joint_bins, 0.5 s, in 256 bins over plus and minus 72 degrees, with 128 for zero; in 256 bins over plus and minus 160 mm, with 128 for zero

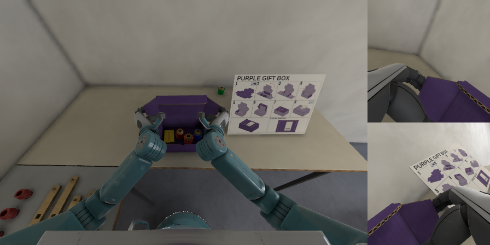R joints 25 12 -46 118 -44 -86 132, 541 -115 947, 86 31 -40, 35 -94 1, 79, tips 15 0 125, 21 94 125, 5 94 125. L joints 21 12 -41 120 -44 -83 129, 539 132 947, 86 -30 -41, -34 -94 -1, 79, tips 15 0 124, 21 -94 125, 4 -94 125. Torso joints 283. Base. Head 0 50. Camera 155 0 1333, 64 0 -77, 0 -100 0

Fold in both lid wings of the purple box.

124 130 122 136 129 130 124 207 128 128 128 128 127 128 128 128 128 124 131 122 136 129 130 125 207 128 128 128 128 129 129 128 128 128 128 128 128 128 128 128
